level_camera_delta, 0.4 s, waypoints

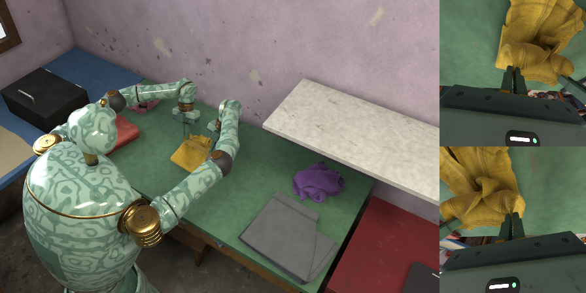R -32 1199 1126, -34 92 -19, 79 17 -59, 4. L -148 1197 1213, -4 92 -39, 86 -17 -49, 4. Base. Camera 1296, 0 72 69, 100 0 0

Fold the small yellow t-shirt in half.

R512520515499500499501 L511520517500500500501 B500500500
